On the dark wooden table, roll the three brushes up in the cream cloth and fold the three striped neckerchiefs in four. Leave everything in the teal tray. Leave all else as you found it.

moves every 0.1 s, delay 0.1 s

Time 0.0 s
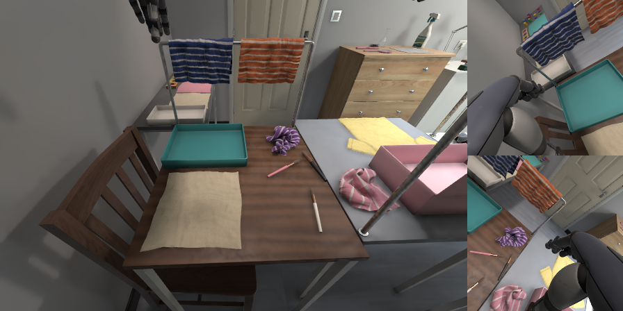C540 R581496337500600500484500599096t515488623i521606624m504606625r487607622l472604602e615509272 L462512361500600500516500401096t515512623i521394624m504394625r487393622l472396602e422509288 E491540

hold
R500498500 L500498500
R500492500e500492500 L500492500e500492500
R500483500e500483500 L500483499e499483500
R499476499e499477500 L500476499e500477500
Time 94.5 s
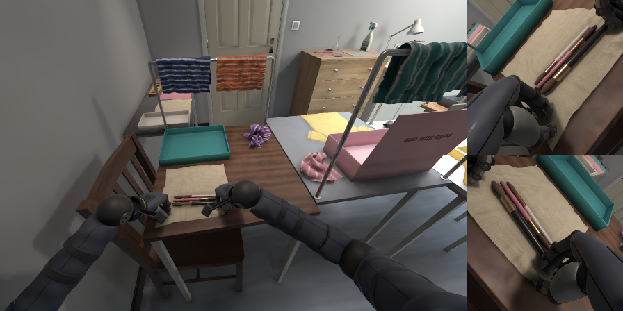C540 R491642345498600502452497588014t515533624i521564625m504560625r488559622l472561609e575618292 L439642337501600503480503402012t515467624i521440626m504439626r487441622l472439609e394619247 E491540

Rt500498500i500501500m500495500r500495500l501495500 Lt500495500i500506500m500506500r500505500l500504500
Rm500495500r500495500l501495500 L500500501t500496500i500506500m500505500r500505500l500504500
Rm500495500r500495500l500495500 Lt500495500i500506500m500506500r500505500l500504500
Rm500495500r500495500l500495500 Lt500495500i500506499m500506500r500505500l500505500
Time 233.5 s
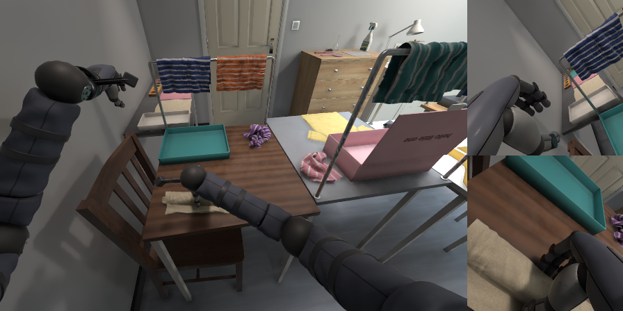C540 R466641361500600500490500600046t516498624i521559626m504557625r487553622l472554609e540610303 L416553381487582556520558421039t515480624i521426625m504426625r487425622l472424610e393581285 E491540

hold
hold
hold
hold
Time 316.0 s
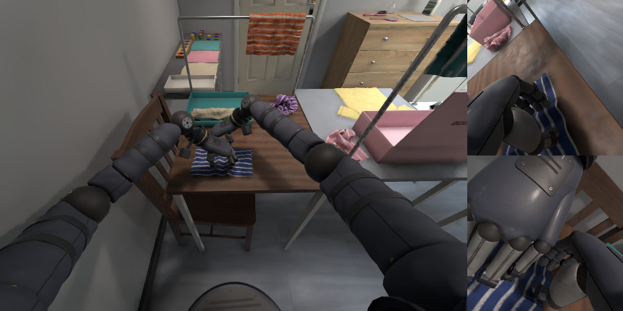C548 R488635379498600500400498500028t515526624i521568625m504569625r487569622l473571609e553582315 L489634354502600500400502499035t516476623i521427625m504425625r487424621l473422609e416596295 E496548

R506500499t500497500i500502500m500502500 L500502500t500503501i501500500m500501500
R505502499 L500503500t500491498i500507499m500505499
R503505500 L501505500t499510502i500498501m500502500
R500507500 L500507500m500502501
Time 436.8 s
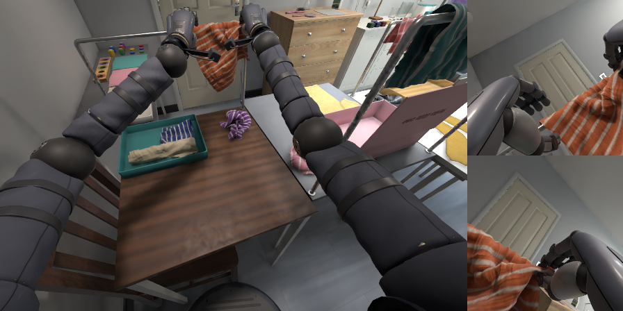C548 R507545444482547586491412546000t515543622i520557624m504558624r487559621l472556609e543566319 L468544419503547588498588453045t515483624i521423625m504423626r487423622l473421609e416570306 E496548

R484500500500498500500 L487500498500498500500
R486499500 L488500498
R492500499500499500500 L492500498500499500500
R495499499 L497499498
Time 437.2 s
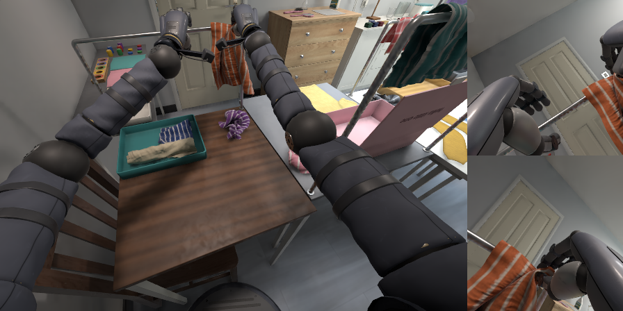C548 R500545444480547586489412546000t515543622i520557624m504558624r487559621l472556609e538562318 L463545418501547588499588453045t515483624i521423625m504423626r487423622l473421609e414570305 E496548

hold
L500500500
R501500500
R502500500 L501500500
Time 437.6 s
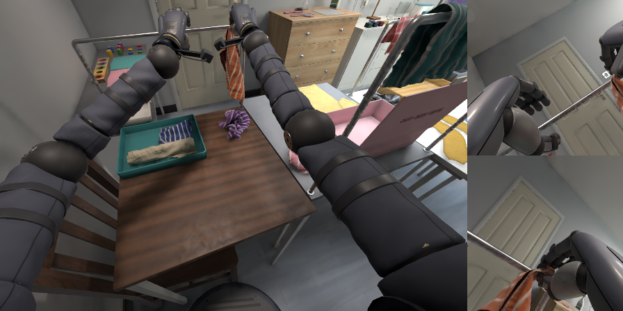C548 R500545444479547586489412546000t515543622i520557624m504558624r487559621l472556609e537562318 L462544418501547588499588453045t515483624i521423625m504423626r487423622l473421609e413571305 E496548

hold
L501500500
hold
hold
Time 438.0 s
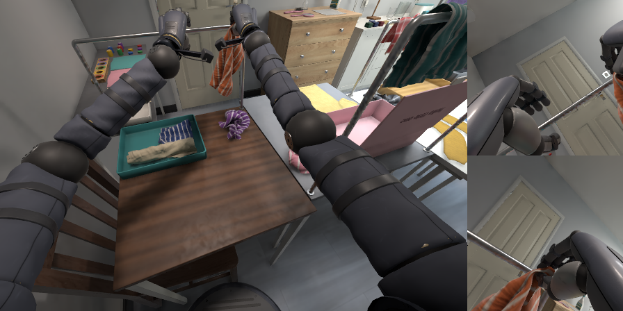C548 R500545444479547586489412546000t515543622i520557624m504558624r487559621l472556609e538562318 L462545418501547588499588453045t515483624i521423625m504423626r487423622l473421609e413571305 E496548

hold
hold
hold
hold
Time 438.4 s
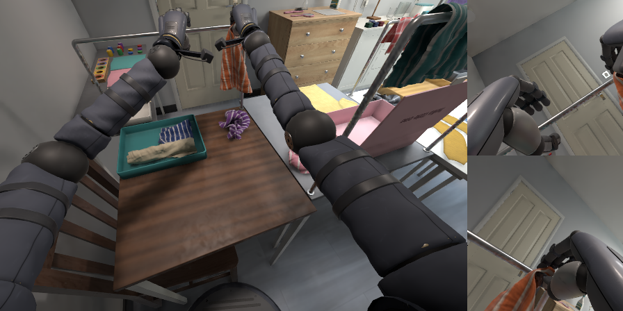C548 R500545444479547586489412546000t515543622i520557624m504558624r487559621l472556609e538562318 L462545418501547588499588453045t515483624i521423625m504423626r487423622l473421609e413571305 E496548

hold
hold
hold
hold
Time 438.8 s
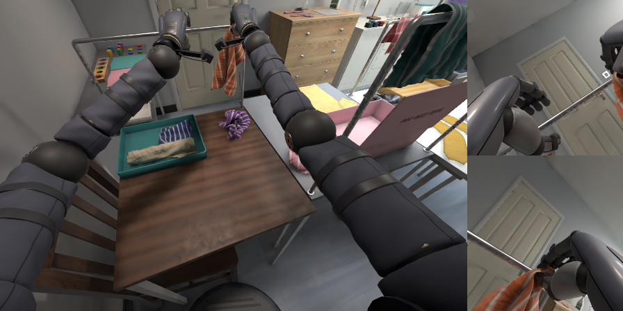C548 R500545444479547586489412546000t515543622i520557624m504558624r487559621l472556609e538562318 L462545418501547588499588453045t515483624i521423625m504423626r487423622l473421609e413571305 E496548

hold
hold
hold
hold
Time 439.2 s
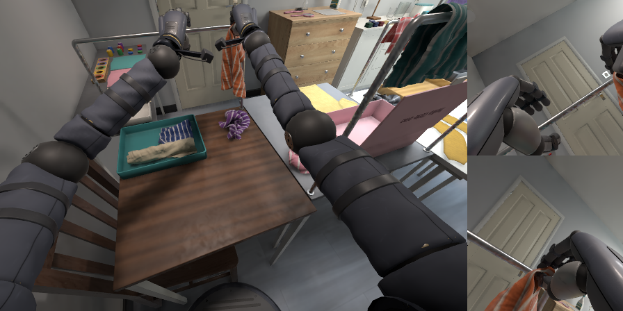C548 R500545444479547586489412546000t515543622i520557624m504558624r487559621l472556609e538562318 L462545418501547588499588453045t515483624i521423625m504423626r487423622l473421609e413571305 E496548

hold
hold
hold
hold
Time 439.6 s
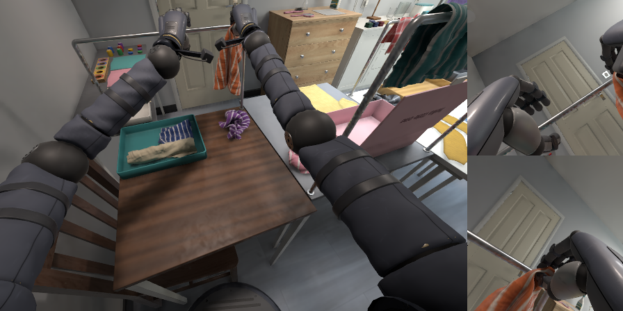C548 R500545444479547586489412546000t515543622i520557624m504558624r487559621l472556609e538562318 L462545418501547588499588453045t515483624i521423625m504423626r487423622l473421609e413571305 E496548

hold
hold
hold
hold
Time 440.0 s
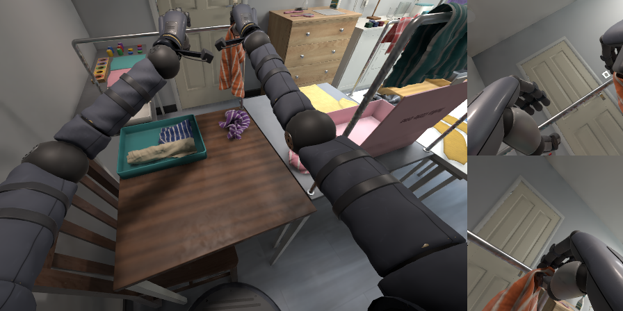C548 R500545444479547586489412546000t515543622i520557624m504558624r487559621l472556609e538562318 L462545418501547588499588453045t515483624i521423625m504423626r487423622l473421609e413571305 E496548

hold
hold
hold
hold
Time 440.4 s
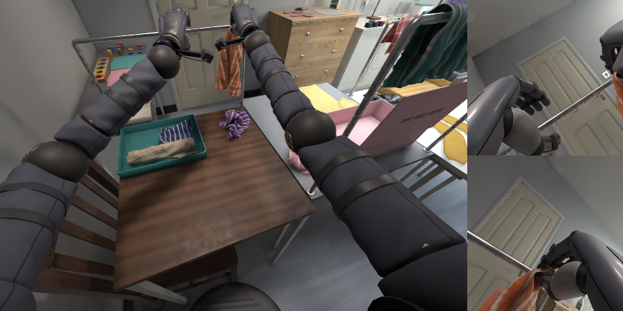C548 R500545444479547586489412546000t515543622i520557624m504558624r487559621l472556609e538562318 L462545418501547588499588453045t515483624i521423625m504423626r487423622l473421609e413571305 E496548

hold
hold
hold
hold
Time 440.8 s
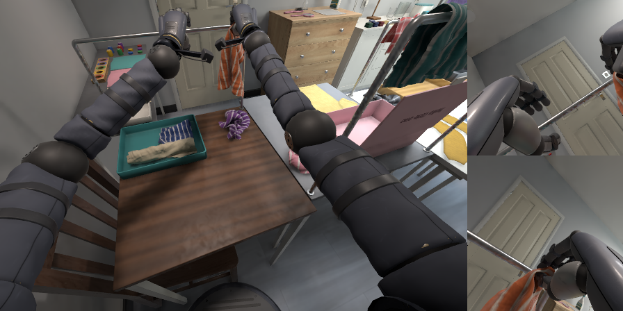C548 R500545444479547586489412546000t515543622i520557624m504558624r487559621l472556609e538562318 L462545418501547588499588453045t515483624i521423625m504423626r487423622l473421609e413571305 E496548

hold
hold
hold
hold
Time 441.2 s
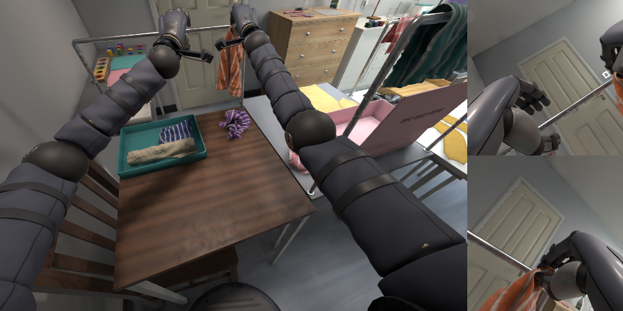C548 R500545444479547586489412546000t515543622i520557624m504558624r487559621l472556609e538562318 L462545418501547588499588453045t515483624i521423625m504423626r487423622l473421609e413571305 E496548

hold
hold
hold
hold
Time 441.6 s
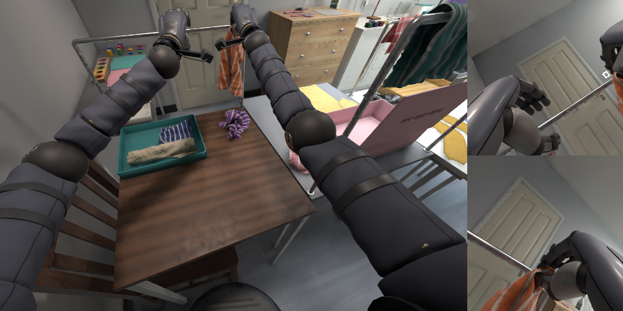C548 R500545444479547586489412546000t515543622i520557624m504558624r487559621l472556609e538562318 L462545418501547588499588453045t515483624i521423625m504423626r487423622l473421609e413571305 E496548

hold
hold
hold
hold
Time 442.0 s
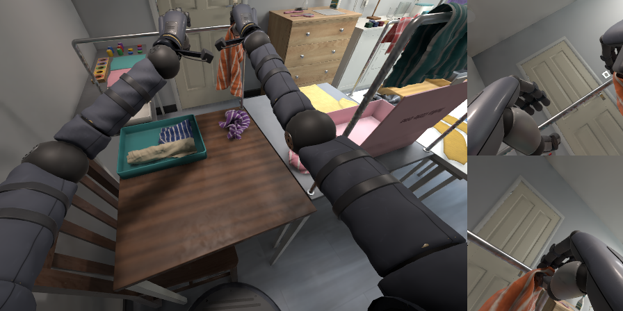C548 R500545444479547586489412546000t515543622i520557624m504558624r487559621l472556609e538562318 L462545418501547588499588453045t515483624i521423625m504423626r487423622l473421609e413571305 E496548

hold
hold
hold
hold
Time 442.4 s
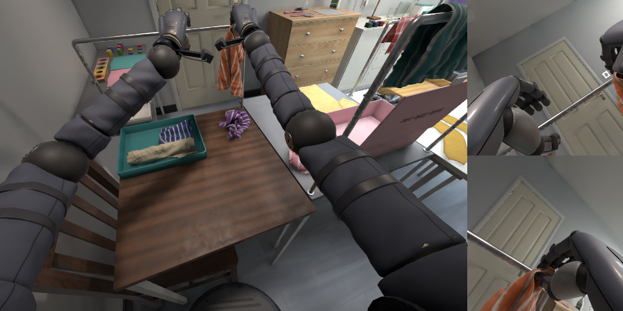C548 R500545444479547586489412546000t515543622i520557624m504558624r487559621l472556609e538562318 L462545418501547588499588453045t515483624i521423625m504423626r487423622l473421609e413571305 E496548

hold
hold
hold
hold
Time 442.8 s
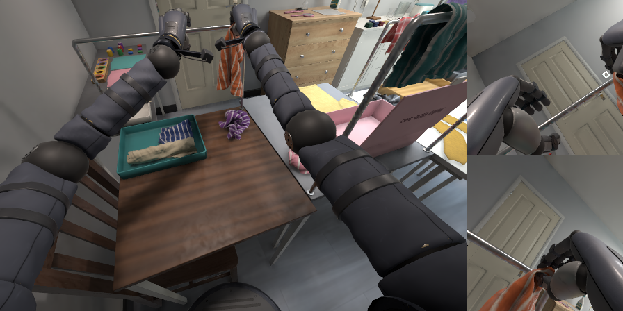C548 R500545444479547586489412546000t515543622i520557624m504558624r487559621l472556609e538562318 L462545418501547588499588453045t515483624i521423625m504423626r487423622l473421609e413571305 E496548

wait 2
R499500493499500500500 L497501492499500500500
R498500485497501499500e513525499 L495502485497500500500
R497501480497501499500e518526499 L493502483496499500500
R497500480497500499500e517520499 L494502483496499500500
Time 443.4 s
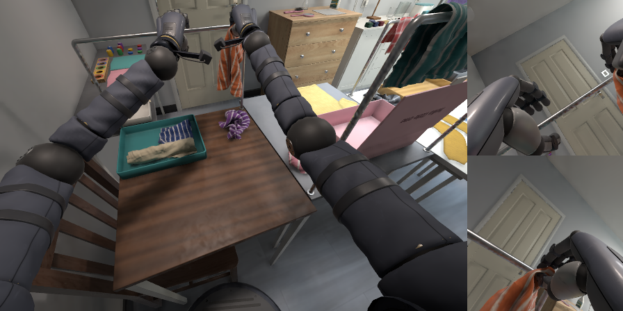C548 R500545441480549585489413548000t515543622i520557624m504558624r487559621l472556609e541567318 L461545415501549587499587451045t515483624i521423625m504423626r487423622l473421609e410571303 E496548

R498502481496500499500e513517498 L494503483496500500500
R498502482496501499500e509515497 L494504484497500500500
R497501482497501499500 L494503484497499500500
R498501483497500499500 L494502484496499500500
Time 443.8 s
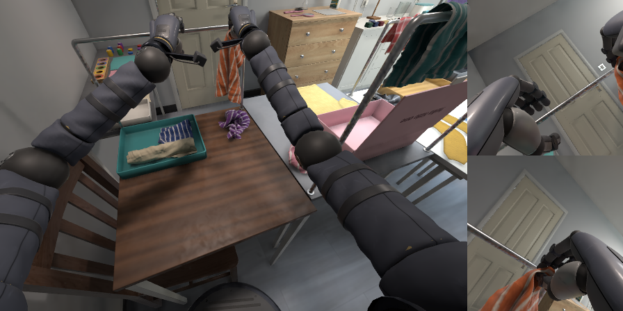C548 R499546432482553582488416552000t515543622i520557624m504558624r487559621l472556609e546575317 L459546408500553585500585447045t515483624i521423625m504423626r487423622l473421609e404571301 E496548

R499500489498500500500 L497501490
hold
hold
hold
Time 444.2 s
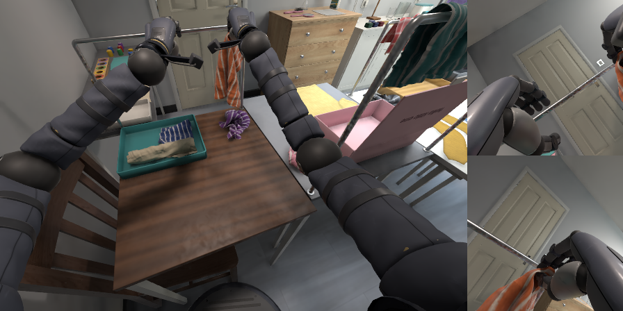C548 R498546428482556581488417555000t515543622i520557624m504558624r487559621l472556609e548579316 L457547403499556583500583444045t515483624i521423625m504423626r487423622l473421609e402571299 E496548

hold
R500499499 L500499499
hold
L499499499
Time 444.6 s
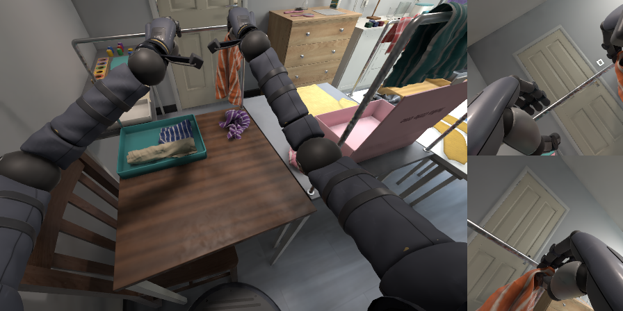C548 R498546428482556581488417555000t515543622i520557624m504558624r487559621l472556609e548578316 L457547404499556583500583444045t515483624i521423625m504423626r487423622l473421609e402571299 E496548

hold
hold
hold
hold
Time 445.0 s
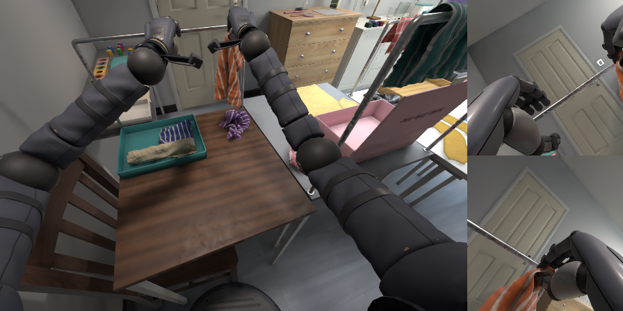C548 R498546428482556581488417555000t515543622i520557624m504558624r487559621l472556609e548579316 L457547403499556583500583444045t515483624i521423625m504423626r487423622l473421609e401571299 E496548

hold
hold
hold
B500500503
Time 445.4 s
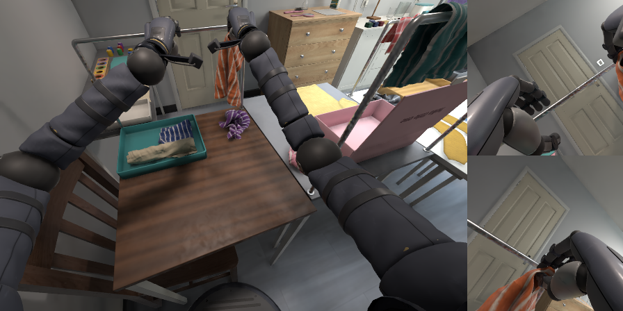C548 R498546428482556581488417555000t515543622i520557624m504558624r487559621l472556609e548579316 L457547403499556583500583444045t515483624i521423625m504423626r487423622l473421609e401571299 E496548

B500500515
B500500533
R496499499 L497500499 B500500550
L495500499 B500500560
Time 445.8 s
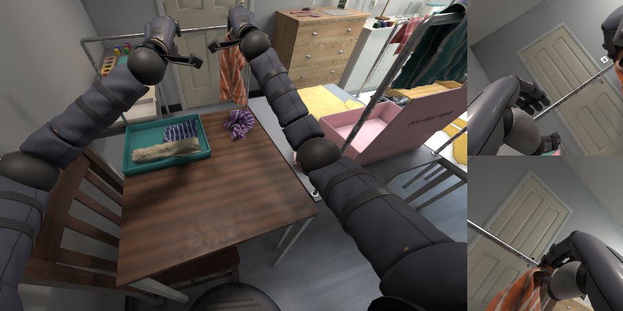C548 R498546428482556581489417555000t515543622i520557624m504558624r487559621l472556609e547579316 L457547403499556583500583444045t515483624i521423625m504423626r487423622l473421609e401571299 E496548

R496499499 B500500565
L499499499 B500500565
B500500560
B500500549
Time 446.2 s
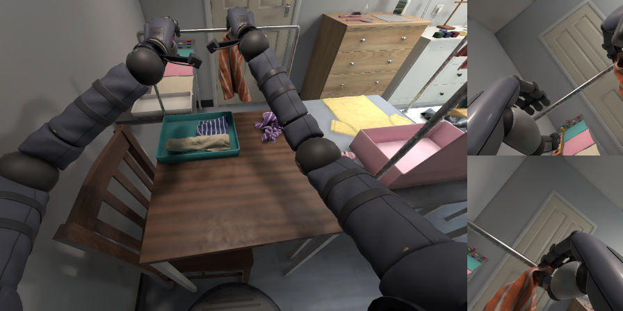C548 R497546428482556581488417555000t515543622i520557624m504558624r487559621l472556609e547578316 L456547403499556583500583444045t515483624i521423625m504423626r487423622l473421609e401571299 E496548

L502500500 B500500533
R503500500 B500500515
R505500500 L505500501 B495500503
B483500499
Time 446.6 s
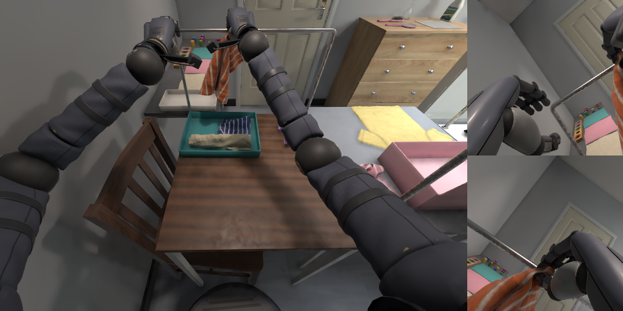C548 R498546428483556581488417555000t515543622i520557624m504558624r487559621l472556609e548578316 L457547403500556583500583444045t515483624i521423625m504423626r487423622l473421609e402571299 E496548

B469500499
B457500499
B448500500
R501495491 B441500500
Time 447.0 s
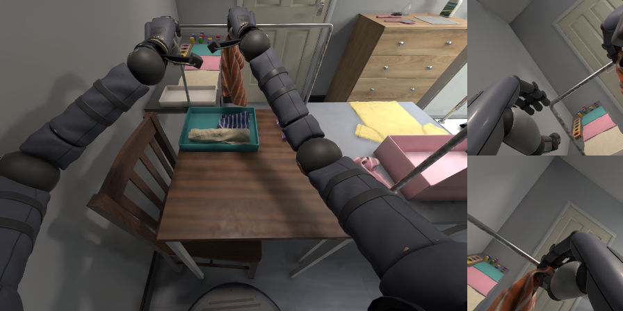C549 R498547427482556581488417555000t515543622i520557624m504558624r487559621l472556609e548579313 L457548402499557582500582443045t515483624i521423625m504423626r487423622l473421609e402571296 E496548

B438500500
B439500500
B444500500
B451500500
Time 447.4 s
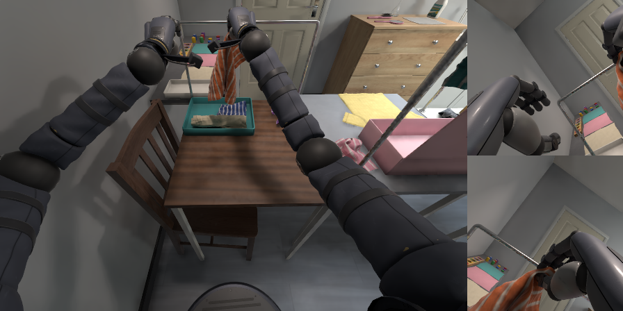C548 R498545428482556581488417554000t515543622i520557624m504558624r487559621l472556609e547579317 L457546404499556583500583444045t515483624i521423625m504423626r487423622l473421609e401571300 E496548

B461500500
B474500500
B488500500
hold
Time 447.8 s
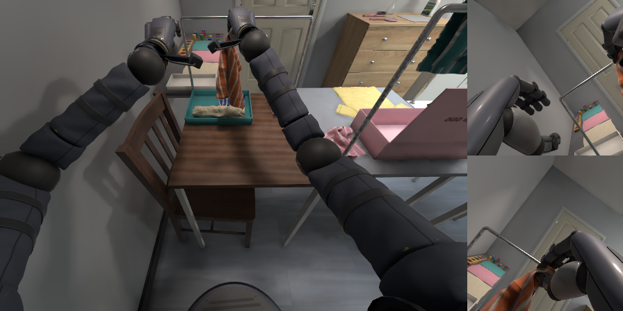C548 R498545428482555581488417554000t515543622i520557624m504558624r487559621l472556609e547579318 L457546404499556583500583444045t515483624i521423625m504423626r487423622l473421609e401571301 E496548

hold
hold
hold
hold
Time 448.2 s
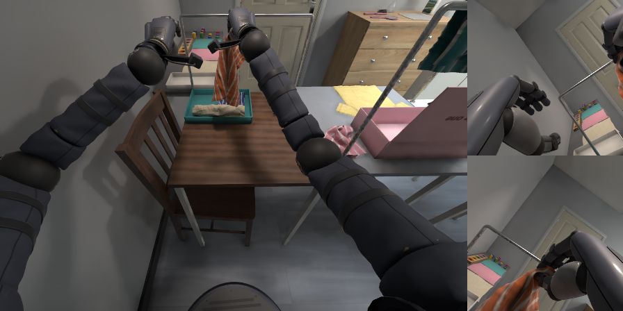C549 R498547428482556581488417555000t515543622i520557624m504558624r487559621l472556609e548579315 L457548403499556583500583444045t515483624i521423625m504423626r487423622l473421609e402571298 E496548

hold
hold
hold
hold
